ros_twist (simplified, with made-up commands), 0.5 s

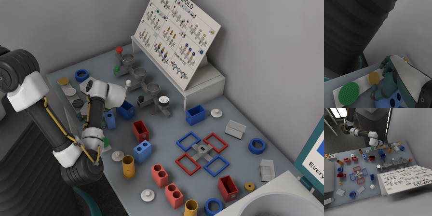R 240 -229 42, 0 0 -100, 1 100 0, 35, tips 15 13 111, 15 81 112, 6 44 74, -10 40 66, -22 39 60. Base. Camera -556 -792 1186, 63 22 -74, 33 -94 0

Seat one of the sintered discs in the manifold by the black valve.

twist: {linear: {x: 0.001, y: -0.004, z: -0.024}, angular: {x: 0.00, y: 0.02, z: 0.02}}
gripper: {position: 0.035}
thumb: {thumb_x: 0.000, thumb_y: 0.000, thumb_z: 0.000}
index: {index_x: 0.000, index_y: 0.000, index_z: 0.000}
middle: {middle_x: 0.000, middle_y: 0.000, middle_z: 0.000}
ring: {ring_x: 0.000, ring_y: 0.000, ring_z: 0.000}
little: {little_x: 0.000, little_y: 0.000, little_z: 0.000}
cmd_vel: {linear: {x: 0.000, y: 0.000}, angular: {z: 0.000}}
